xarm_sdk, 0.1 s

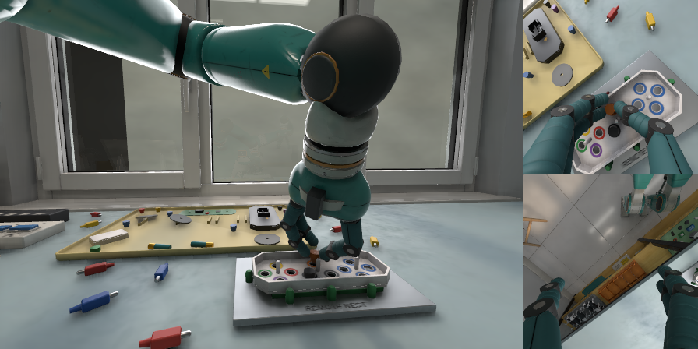R 347 -270 237, 0 0 -100, 0 100 0, 126, tips 0 -75 146, 12 74 147, -12 74 147. L 450 149 45, 45 24 -86, 3 -97 -25, 8, tips 0 13 146, 12 -11 146, -12 -14 147. Base. Head 34 6. Camera 163 52 181, 82 56 -10, 56 -83 0
right.set_servo_cartesian([346.7, -269.8, 236.9, -180.0, 0.1, -180.0])
right.set_gripper_position(850)
right.move_thumb(0.0, -74.9, 145.6)
right.move_index(11.5, 73.6, 146.7)
right.move_middle(-11.5, 73.6, 146.7)
left.set_servo_cartesian([450.2, 149.5, 45.3, -163.5, -26.5, -5.8])
left.set_gripper_position(56)
left.move_thumb(0.0, 13.1, 146.0)
left.move_index(11.5, -10.9, 146.3)
left.move_middle(-11.5, -13.7, 146.6)
base.move(0.0, 0.0, 0.0)
head.move(34.3, 5.7)

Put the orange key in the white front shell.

left.set_servo_cartesian([448.9, 150.4, 40.8, -163.5, -26.5, -5.9])
left.set_gripper_position(30)
left.move_thumb(0.0, 11.1, 145.1)
left.move_index(11.5, -10.8, 146.5)
left.move_middle(-11.5, -11.0, 145.8)
base.move(-0.1, 0.0, 0.0)
